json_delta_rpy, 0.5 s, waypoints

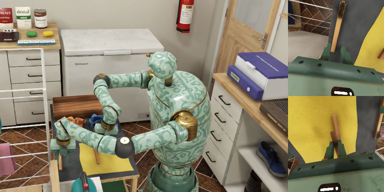R 468 60 53, 25 0 -97, 97 1 25, 14. L 664 118 38, 8 -9 -99, -100 3 -8, 32. Base. Camera 712 1371 1132, -28 -82 -50, -96 28 8

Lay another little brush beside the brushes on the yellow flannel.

{"right": {"position": {"x": -2.6, "y": 33.3, "z": -16.3}, "rotation": {"roll": 0.2, "pitch": -0.4, "yaw": 0.0}, "grip": 0.00}, "left": {"position": {"x": -0.1, "y": -0.2, "z": 0.0}}, "base": {"forward": -0.1, "left": 0.0, "turn_left": 0.0}}
